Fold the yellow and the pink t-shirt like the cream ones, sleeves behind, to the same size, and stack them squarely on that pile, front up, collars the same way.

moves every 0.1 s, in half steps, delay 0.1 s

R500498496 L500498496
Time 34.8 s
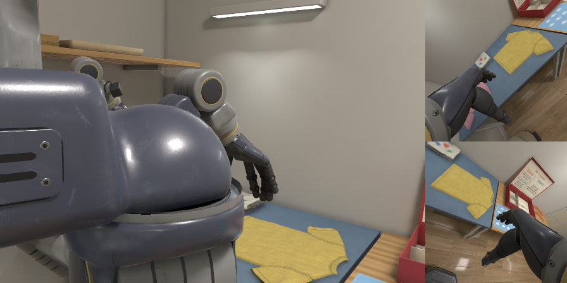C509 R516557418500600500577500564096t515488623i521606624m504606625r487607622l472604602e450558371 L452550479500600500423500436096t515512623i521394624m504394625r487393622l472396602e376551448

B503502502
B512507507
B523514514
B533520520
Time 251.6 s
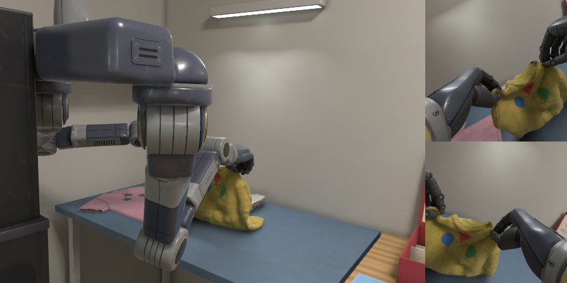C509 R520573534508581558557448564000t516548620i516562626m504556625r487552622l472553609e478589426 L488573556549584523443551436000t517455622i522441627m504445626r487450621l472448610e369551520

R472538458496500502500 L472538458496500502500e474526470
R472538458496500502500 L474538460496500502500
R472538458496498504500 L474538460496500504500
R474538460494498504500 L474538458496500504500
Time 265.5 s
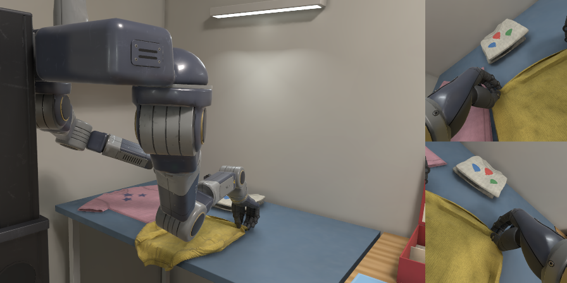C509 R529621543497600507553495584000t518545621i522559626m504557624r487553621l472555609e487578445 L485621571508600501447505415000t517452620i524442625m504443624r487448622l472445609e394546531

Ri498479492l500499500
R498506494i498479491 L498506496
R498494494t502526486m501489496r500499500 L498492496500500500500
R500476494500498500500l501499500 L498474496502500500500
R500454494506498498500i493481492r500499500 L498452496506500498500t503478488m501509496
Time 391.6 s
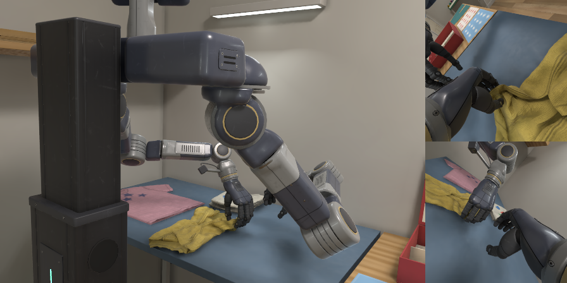C509 R555600531479593531448463577051t515514624i521580626m504580625r488580621l472582609e563574424 L523616537493599508433489574025t515473624i521433625m504433625r487433622l473431609e435560547

Lm500497500
hold
Lt500503500i500498500m500497500r500498500l500498500
Lr500498500
hold
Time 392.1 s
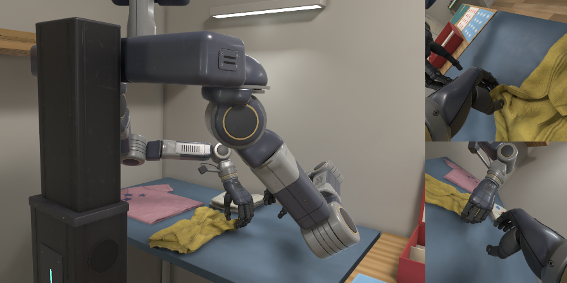C509 R555600531479593531448463577051t515514624i521580626m504580625r488580621l472582609e563574424 L523616537493599508433489574034t515478624i521429625m504428625r487428622l473426609e435560547

hold
hold
L498490500498500500500
L498482500498500498500
L498474502498498498500e496490508
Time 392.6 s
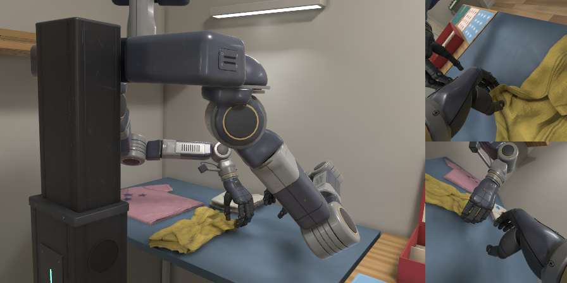C509 R555600531479593531448463577051t515514624i521580626m504580625r488580621l472582609e563574424 L523614537494600507433490574034t515478624i521429625m504428625r487428622l473426609e435560548

L496468502496498496500e494488510
L496466502496498496500
L496468506496498496500
L496472510494496496500
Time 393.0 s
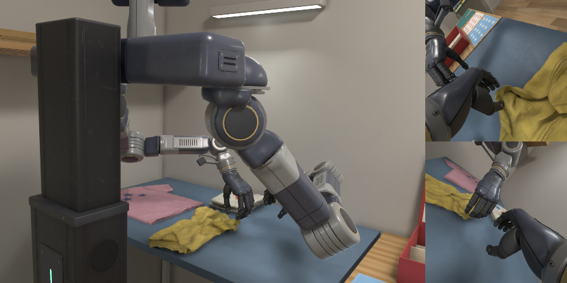C509 R555600531479593531448463577051t515514624i521580626m504580625r488580621l472582609e563574424 L523607538496600504432494573034t515478624i521429625m504428625r487428622l473426609e433558549

L498472514494496494500
L498474518496496494500
L500476524496494496500
L500478528494494496500
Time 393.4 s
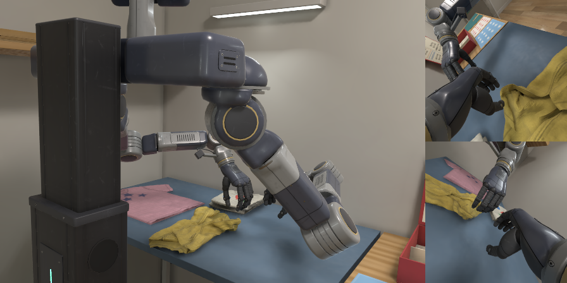C509 R555600531479593531448463577051t515514624i521580626m504580625r488580621l472582609e563574424 L523601542500600500429500570034t515478624i521429625m504428625r487428622l473426609e431557550

L502480530494496494500
L502486526496496496500
L500490518498498498500
L500496508
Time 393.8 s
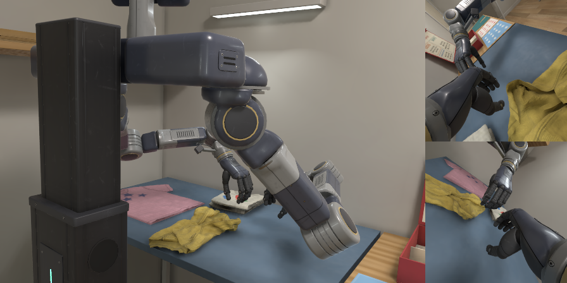C509 R555600531479593531448463577051t515514624i521580626m504580625r488580621l472582609e563574424 L523598548503600497427505568034t515478624i521429625m504428625r487428622l473426609e431556550

L500498502
hold
L498498498500498498500
hold
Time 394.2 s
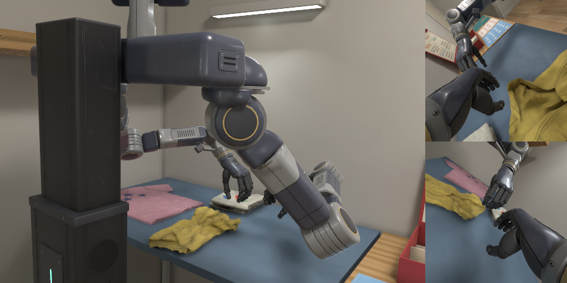C509 R555600531479593531448463577051t515514624i521580626m504580625r488580621l472582609e563574424 L523598548504600497427505568034t515478624i521429625m504428625r487428622l473426609e431556550

L498500498500500500500
Lt500501500i500499500m500499500r500499500l500499500
L498498500500496500500
L498498500500492500500
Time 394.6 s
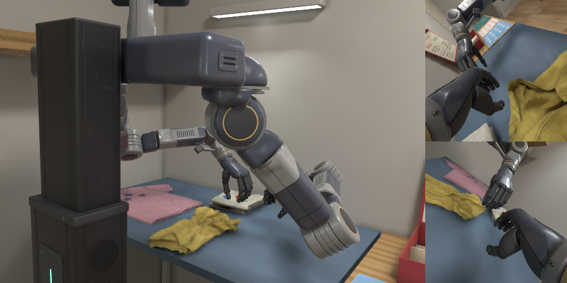C509 R555600531479593531448463577051t515514624i521580626m504580625r488580621l472582609e563574424 L523598548504600497426505567035t515478624i521428625m504428625r487428622l473426609e431557550

L498500500500486502500e490498500
L498500502500480502500
L496500502500476500500
L496502502500474500500
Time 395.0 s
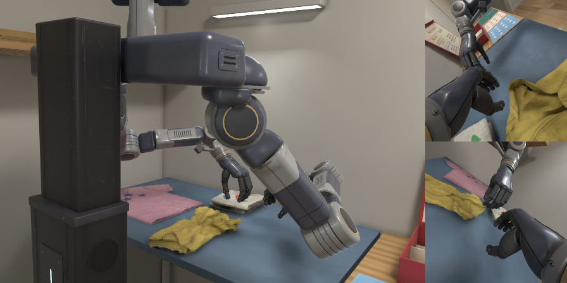C509 R555600531479593531448463577051t515514624i521580626m504580625r488580621l472582609e563574424 L523598549504600497416505554036t514478624i521428625m504427625r487427622l473426609e427557549

L496500502502472502500
L496502502502470502500
L496504502500470502500e482504496
L496504502500470502500
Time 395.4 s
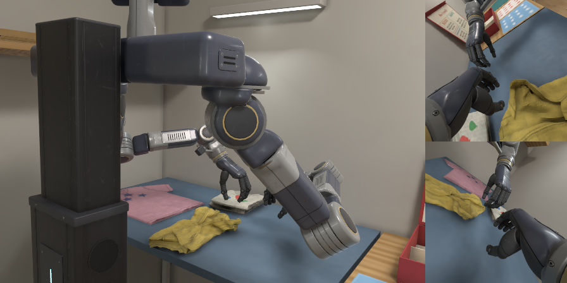C509 R555600531479593531448463577051t515514624i521580626m504580625r488580621l472582609e563574424 L522599550502600498407503536036t514478624i521428625m504427625r487427622l473426609e423559548

L496504504500470502500
L498504502500470502500
L498506504502468502500
L496508502502468500500e490504496
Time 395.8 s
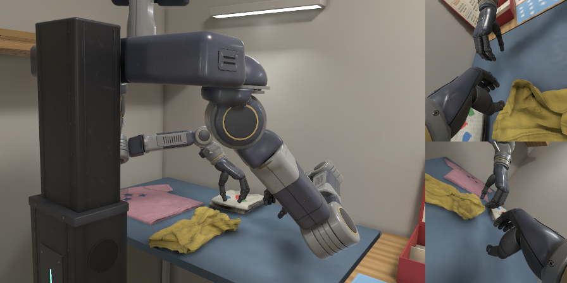C509 R555600531479593531448463577051t515514624i521580626m504580625r488580621l472582609e563574424 L522600551501600499401501512036t514478624i521428625m504427625r487427622l473426609e420561547

L496506502500470500500e490504496
L496506504500470502500
L496508502500470502500
L496510502500470502500
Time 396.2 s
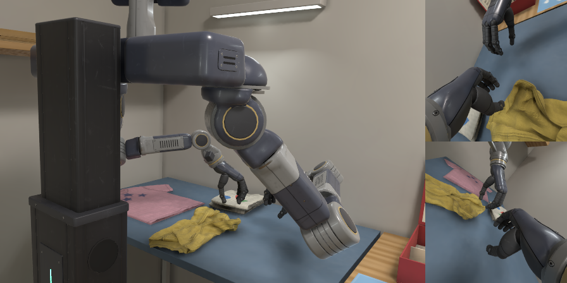C509 R555600531479593531448463577051t515514624i521580626m504580625r488580621l472582609e563574424 L521602552500600499401500489036t514478624i521428625m504427625r487427622l473425609e418563545

L496512504500470504500
L496514504500470504500
L496518502498470504500
L496522502498470504500
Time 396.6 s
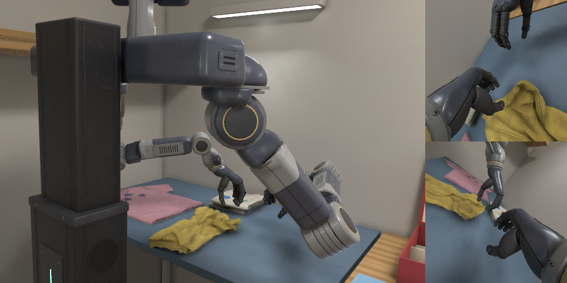C509 R555600531479593531448463577051t515514624i521580626m504580625r488580621l472582609e563574424 L520606553498600498406497466036t514478624i521428625m504427625r487427622l473425609e419566543

L496526502500472504500
L496530500500476504500e512512492
L498536500500484502500
L498538500500492502500
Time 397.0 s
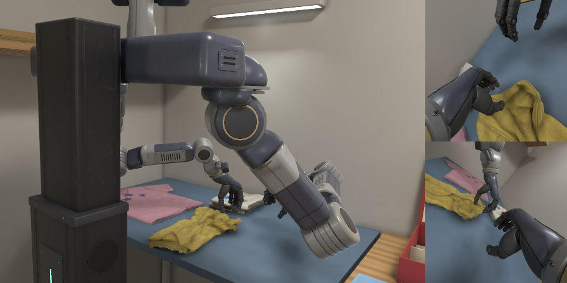C509 R555600531479593531448463577051t515514624i521580626m504580625r488580621l472582609e563574424 L520613554496600497414495449036t514478624i521428625m504427625r487427622l473425609e421570540

L498534498500496500500
L498524498
L500512498500498500500
hold
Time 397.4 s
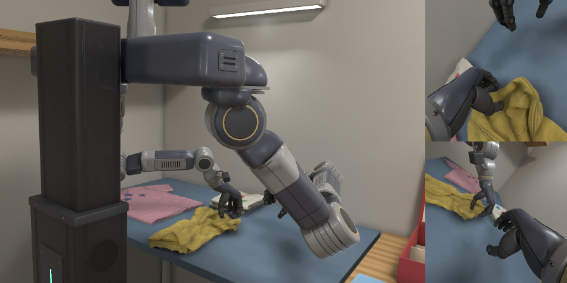C509 R555600531479593531448463577051t515514624i521580626m504580625r488580621l472582609e563574424 L520618553496600497415494447036t514478624i521428625m504427625r487427622l473425609e421572538

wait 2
L498500500
hold
L498502498
L498502498t501499500i500499500r500502500l500502500
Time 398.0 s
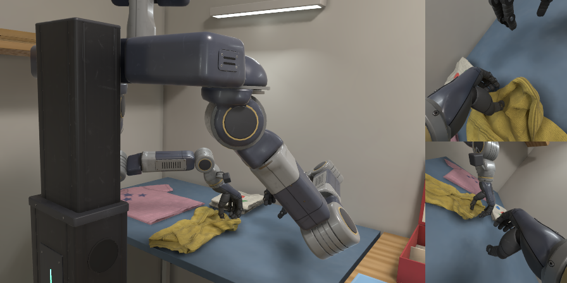C509 R555600531479593531448463577051t515514624i521580626m504580625r488580621l472582609e563574424 L520619553495600497415494447036t514478624i521428625m504427625r487427622l473426609e421572537

Lt501495499i500501500m500501500r500505500l500505500
Lt500498500i500502500m500502500r500501500l500501500
Lt500495500r500503500l500503500
Lt500499500i500502500m500503500r500501500l500501500
Lt500494499i500503500r500504500l500504500
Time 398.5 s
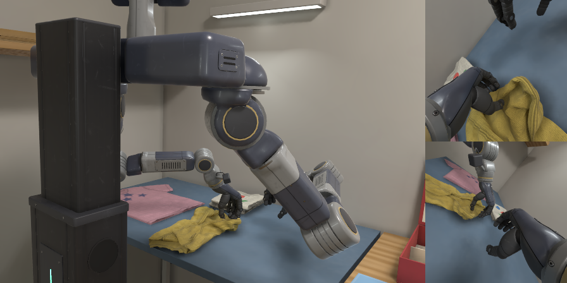C509 R555600531479593531448463577051t515514624i521580626m504580625r488580621l472582609e563574424 L520619554495600497415494447030t515474624i521430625m504429625r487431622l473429609e421572537

L498500498t501487497i500507499m500504499r500504500l500504500
Lt501484496i500508499m500505499
Lt502482494i499510497m500506498r500503500l500503500
Lt501486495i499509497m500506498r500503500l500503500
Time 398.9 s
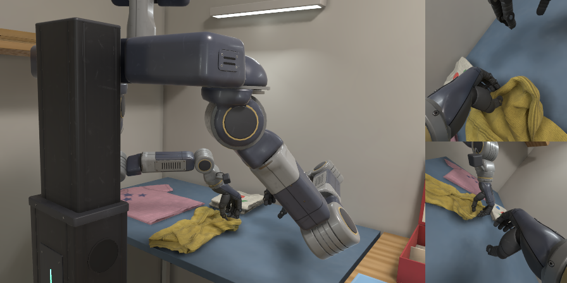C509 R555600531479593531448463577051t515514624i521580626m504580625r488580621l472582609e563574424 L520619553495600497415494447010t516461621i521437624m504434624r487435622l472433609e421573537

L498498498t501492498i500506499m500505499r500504500l500504500
Lt501493498i500505499m500504500
Lt501492497i500507498m501504500r500503500l500503500
Lt501490496i500509497m501504499r500503500l500503500
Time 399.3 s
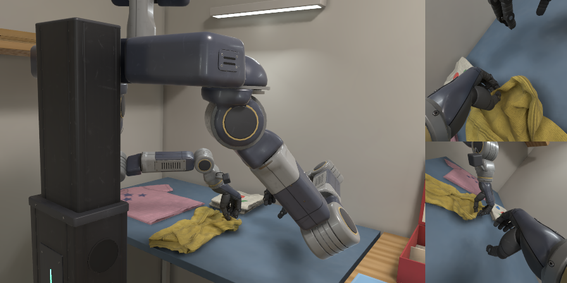C509 R555600531479593531448463577051t515514624i521580626m504580625r488580621l472582609e563574424 L520619553495600497415494447000t517455620i521440624m504440624r487439622l472437609e421573537

Li500509498m500504499
Lt501487495i500511497m500505499r500502500l500502500
L498498498t501484493i499513496m500506499r500502500l500502500
Lt502481491i499515495m500507498r500502500l500502500
L498500498t502478488i499517493m500508497r500503500l500503500
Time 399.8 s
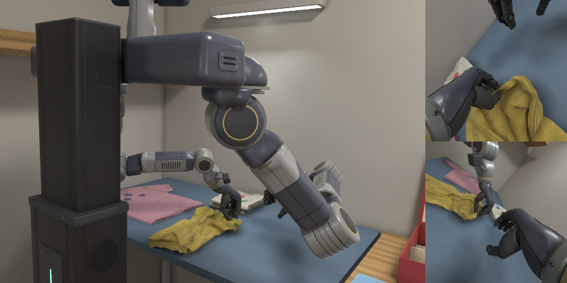C509 R555600531479593531448463577051t515514624i521580626m504580625r488580621l472582609e563574424 L520619553495600497415494447000t517455621i521440625m504442624r487443622l472441609e421573537

L498500498t502477488i499518493m500508497
Li499519493r500502500
L498498498t502476487m501508496l500501500
Li499520492m501509496r500502500l500502500
Lt502475486
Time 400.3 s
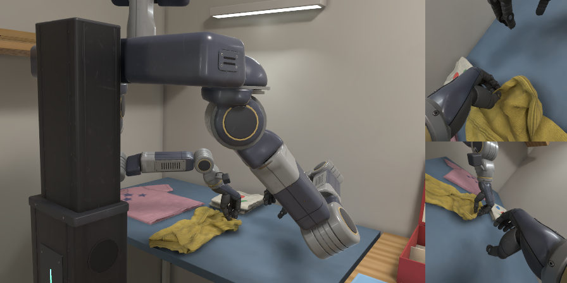C509 R555600531479593531448463577051t515514624i521580626m504580625r488580621l472582609e563574424 L520619553495600497415494447000t518454621i522440625m504443624r487446622l472444609e421573537

L498500498
Li498521491
L498498498
L498498498
Li496520492
hold
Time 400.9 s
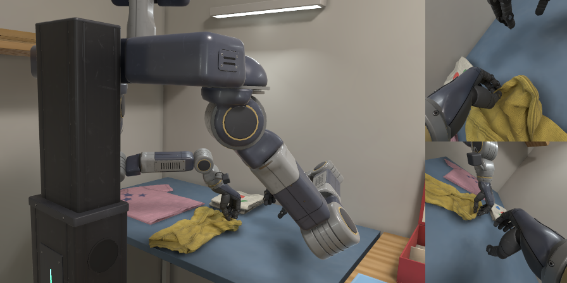C509 R555600531479593531448463577051t515514624i521580626m504580625r488580621l472582609e563574424 L519619553495600497415494447000t518454621i523440626m504443625r487447622l472445609e421573537

Lm501509496
L500494498i499521491r500501500
L500488498502500498500l500501500
L500480500504500496500m500509496
